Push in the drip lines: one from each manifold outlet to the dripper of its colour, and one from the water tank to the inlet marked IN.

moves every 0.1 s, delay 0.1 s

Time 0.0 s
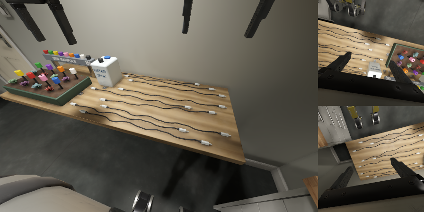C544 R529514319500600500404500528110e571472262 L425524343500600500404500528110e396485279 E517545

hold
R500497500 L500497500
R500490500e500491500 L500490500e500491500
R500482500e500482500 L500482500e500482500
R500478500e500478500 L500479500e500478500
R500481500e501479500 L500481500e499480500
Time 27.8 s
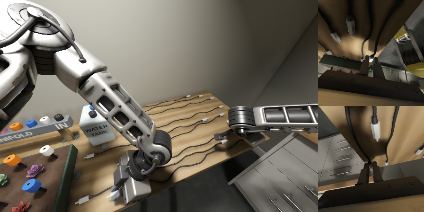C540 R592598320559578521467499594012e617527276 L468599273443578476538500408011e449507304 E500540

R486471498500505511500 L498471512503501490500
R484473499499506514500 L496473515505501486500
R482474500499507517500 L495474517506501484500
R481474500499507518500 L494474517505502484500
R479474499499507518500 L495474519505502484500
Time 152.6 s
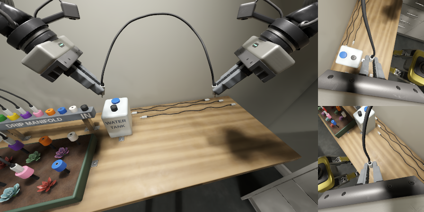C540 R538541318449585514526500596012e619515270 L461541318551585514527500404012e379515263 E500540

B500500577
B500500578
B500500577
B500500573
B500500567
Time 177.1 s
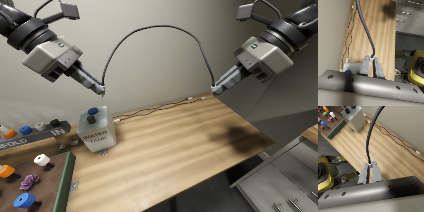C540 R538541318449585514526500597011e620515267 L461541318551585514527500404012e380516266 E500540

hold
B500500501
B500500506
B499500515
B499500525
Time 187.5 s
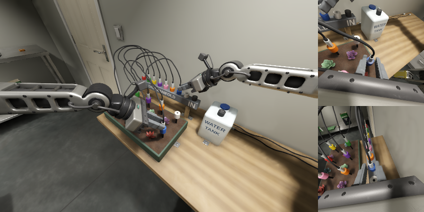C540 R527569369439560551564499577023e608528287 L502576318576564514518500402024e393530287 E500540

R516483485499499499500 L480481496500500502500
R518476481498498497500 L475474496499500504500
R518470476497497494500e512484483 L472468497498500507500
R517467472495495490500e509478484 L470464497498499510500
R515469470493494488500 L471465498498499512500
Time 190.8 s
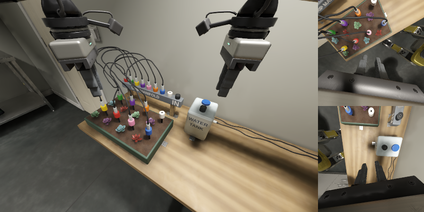C540 R543542317499600500525500597023e606500279 L458542317501600500526500404024e398501284 E500540

L500500500500500500500 B504499426
B504499422
L501499500 B504500419
B504500418
L500500500 B505500419
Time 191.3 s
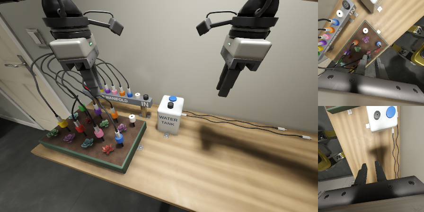C540 R543542317499600500525500597023e604500281 L458542317501600500526500403024e397501281 E500540

B505500421
B504500423
B504499427
B504499432
B503500439
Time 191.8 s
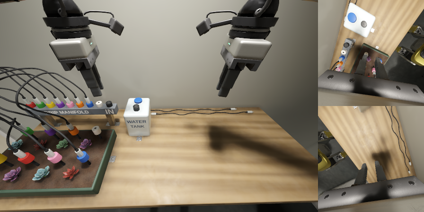C540 R543542317499600500525500597023e606500278 L458542317501600500526500403024e398501284 E500540

B503500446
L499500499 B502500455
R499500500 B502500464
L499500500 B502500473
B501500483
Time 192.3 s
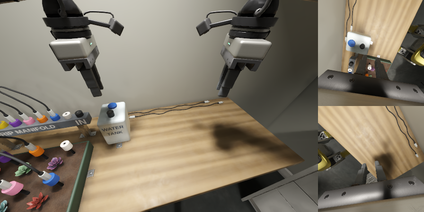C540 R543542317499600500525500597023e605500280 L458542317501600500526500403024e397501282 E500540

R499500501 L499500500
L499500499
hold
hold
hold
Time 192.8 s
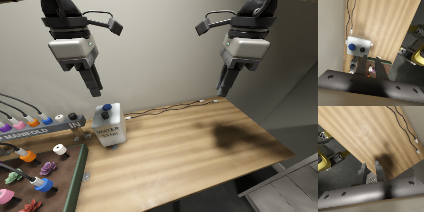C540 R543542318499600500525500597023e604500281 L458542317501600500526500403024e396501281 E500540

hold
hold
R503503505500499499500 L500503503500501502503
R507507511501497497500 L500506506499501504500
R514514520502495494500 L500511513499502507500
R519519529503493491500 L500516518499503510500
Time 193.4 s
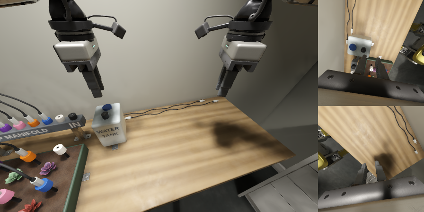C540 R546545322504600502521498598023e603501282 L458545320495600499524501403027e399501284 E500540

R524523537503491490500 L500520522498504512500
R527526541503490489500 L500521525498505513500
R528527542503490488500 L500522526498505514500
R527526542504489487500e490507512 L500522525499505514500
R527526543504489488500e489507512 L500522525499505514500e533501517
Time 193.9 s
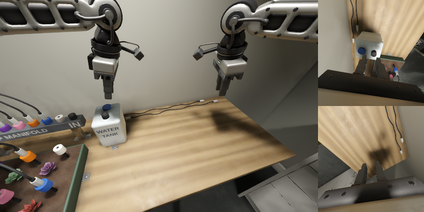C540 R559559343523597509502490599023e599506289 L458556333471596497516502401027e413502294 E500540

R527526543504489488500 L500521525499505514500e537496514
R527526543504489488500 L501521526498505514500
R527526543504489488500 L500520526498505514500
R526526543505490488500 L500521526499505514500
R526526542505490488500 L500522525499504514500
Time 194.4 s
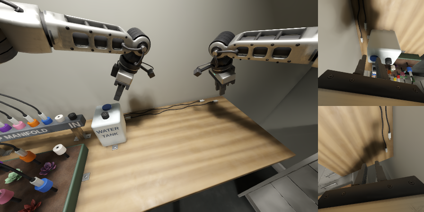C540 R572571364539590520482486597023e594511295 L458566345449586497507501400027e429504301 E500540

R525526540504490489500 L501525521499504511500
R523527538503491490500 L501530517499503508500
R520528535503493492500 L501535512500502505500
R518528532503494494500 L501539508500501503500
R516528530502494495500 L500554507
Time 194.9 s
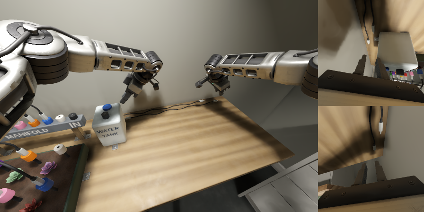C539 R585585384551580532465486593023e585522303 L458576355434575498503500400028e444515308 E500540

R512528529501495495500 L499566508
R493497498499502501500 L492486505500499503500
hold
hold
hold
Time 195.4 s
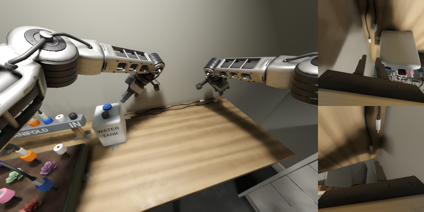C539 R586587387552579533463486592023e583526305 L458576356431572497503499400027e448517308 E500540

hold
R500500501 L503499499
R502501501 L509497499
R502507506500500499500 L515499501500502499500
R503509509 L519500501500504499500
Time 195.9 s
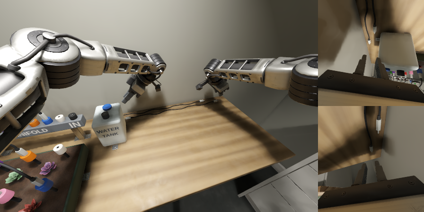C540 R587589388552579533463486592023e582527304 L461577355432573497502498400027e450518307 E500540

R503509509501500498500 L521501500500507499500
R504508509 L522503500500511498500
R504509509 L521506500500515497500
R503508508500501499500 L519508500500517497500
R502507507501501498500 L517508499500516497500
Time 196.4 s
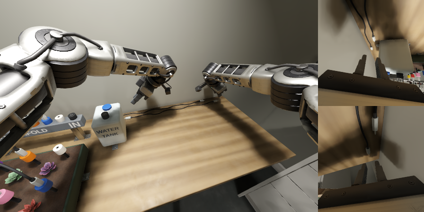C540 R589594392554577533464486592023e575533306 L472579355435575512481499402027e453516306 E500540

R502506506 L514507500500514497500
R502504504 L510505500500510498500
R501502503 L506504500500506499500
L503502500
L501501500500501500500
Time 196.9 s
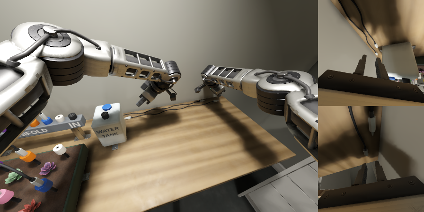C540 R589596394555576533464486592023e571536307 L477582355440577522465500406027e452516306 E500540

R500500500
hold
R500501500
R501504500
R501508499500499499500
R502513498
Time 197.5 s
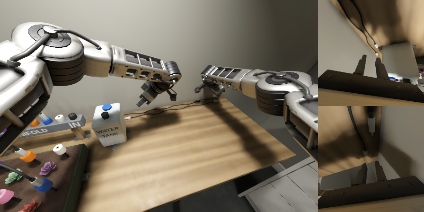C540 R590597394555576533464486592023e571537307 L477582355440577522464500407027e453516306 E500540

R503518498500499499500
R502519498
R501516499
R501513499
R500510500
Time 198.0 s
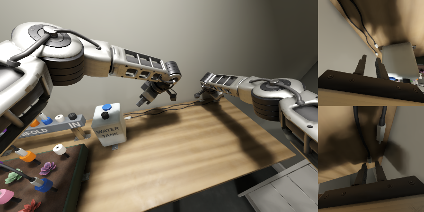C540 R591605394556576534462487592023e571542307 L477582355440577522465500406027e453516306 E500540

R499507500
R500504500
hold
R500502500500499500500 L500500500
R500502500500499500476
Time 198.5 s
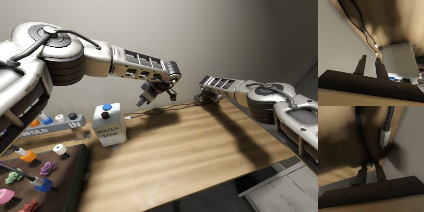C540 R591607394556575534462486592023e570543307 L477582355440577522465500406027e453516306 E500540

hold
R500502501
hold
hold
hold
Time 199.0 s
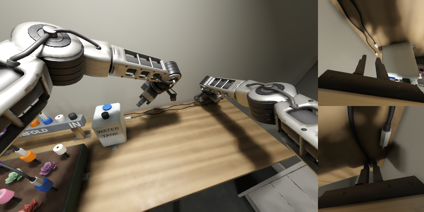C540 R591607394556575535462486591012e570543307 L477582355440577522465500406027e452515306 E500540

R499500499
R497497498
R496492496
R497487494499501500500
R505484491497503499500
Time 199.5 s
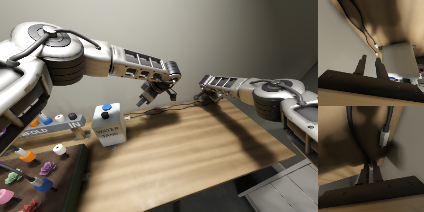C540 R589605392556575535462487591012e572541307 L477582355440577522465500406027e452515306 E500540

R514483489494505498500
R525485486493507498500
R531488481493508498500
R533491473494509498500
R529494467496509499500
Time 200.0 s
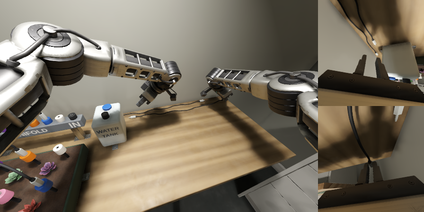C540 R602597383562576519473498596012e580534305 L477582355440577522465500406027e452515306 E500540

R526498462498509499500
R524500459499509500500
R523500458500510500500
R522500459500511500500
R520500462499511500500
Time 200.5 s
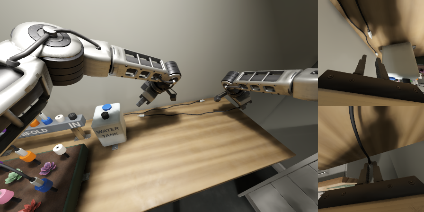C540 R615597362564576507491499600012e600527295 L477582355440577522465500406027e452515306 E500540

R518500468499510500500e522500482
R512500477500507500500
R507501486500504500500
R503500494500502500500
hold
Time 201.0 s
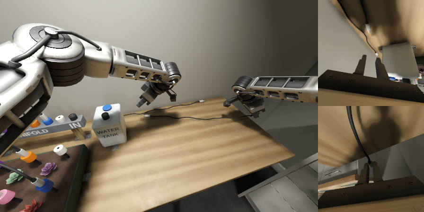C540 R621598351565576499502500600012e607528288 L477582355440577522465500406027e453516306 E500540

R500500500
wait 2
R498500502 L498500500 B500500498
R497500503 L497500500500499500500 B500500496
R497500503500499500500 L496500499 B500500492
R496500504 L495500499500499500500 B500500489
R494500506500498500500 L494500499500499500500 B500500486
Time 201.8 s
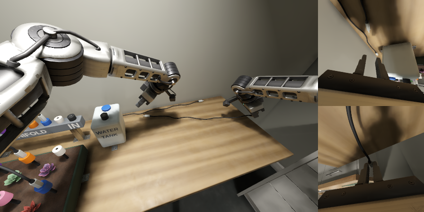C540 R620597352565576499501500600012e606528289 L476582355440577522465500406027e452516307 E500540

R491500508500498500500 L491500498500498500500 B500500484
R488500510500497500500 L489500497500497500500 B500500481
R486500512500497500500 L486500497500497500500 B500500479
R484500514500497500500 L485500497500497500500 B500500478
R482500515500496500500 L482500496500496500500 B500500478
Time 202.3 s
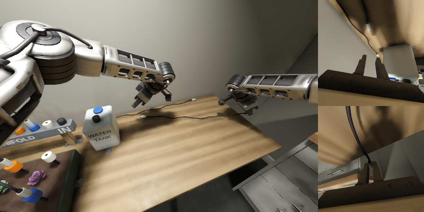C540 R615598356565576502497500600012e602528293 L471582354439577520469500405027e447515306 E500540

R480500516500496500500 L481500495500496500500 B500500478
R480500516500496500500 L480500495500496500500 B500500478
R479500515500495500500 L481500495500496500500 B500500478
R479500515500495500500 L482500494500495500500 B500500479
R480500515500496500500 L482499494500495500500 B500500481
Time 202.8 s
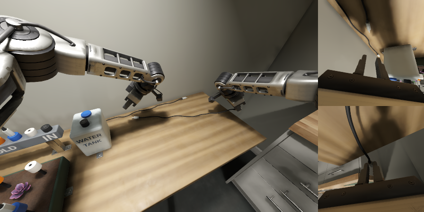C540 R603598365564576507489500599012e593530299 L460583351438577515477500403027e438513306 E500540

R480500514500496500500 L482500494500496500500 B500500483
R481500512500496500500 L483500494500497500500 B500500485
R483500511500497500500 L486500495500497500500 B500500488
R485500509501497500500 L488500495500497500500 B500500491
R487500508 L489500496499497500500 B500500495
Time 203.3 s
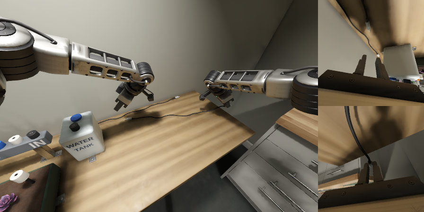C540 R594598371564576511483500599012e585531303 L452582348437577511483500401027e432512305 E500540

R490499506500498500500 L491500497
R492500505 L493500497500498500500
R494500503500499500500 L495500498
R497500502
R498500501500499500500 L499500500
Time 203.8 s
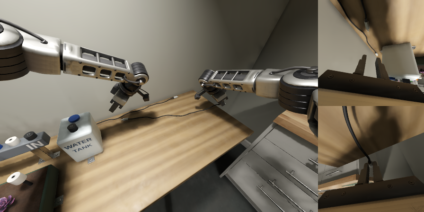C540 R589598374563576513480500598012e581532305 L447582347437577508487500401027e428511304 E500540

hold
R500500500
hold
hold
hold
L506513507500492500493
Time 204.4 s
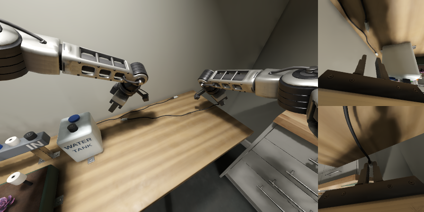C540 R588598375563576514479500598012e581532305 L447582347437577508487500401027e428511304 E500540

L512527515500485501500
L515534519500482501500
L514531517500483501500
L509519510501489500500
L504507504501496500500
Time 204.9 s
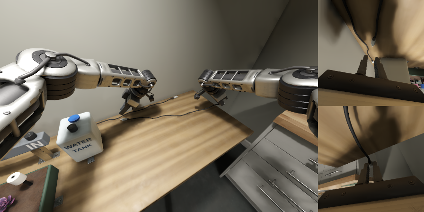C540 R588598375563576514479500598012e581532304 L453596354436576491514499401020e444528308 E500540

L500500501
hold
L499501500
L500504500
L500508500
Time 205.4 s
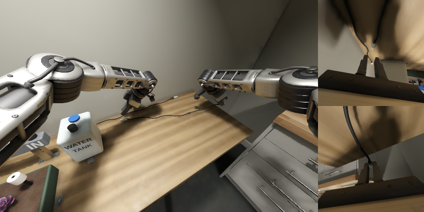C540 R588597375563576514479500598012e581532305 L453597354436576491514500401020e445528309 E500540

L500514499
L499519499
L499520499
L500517500
L501513500
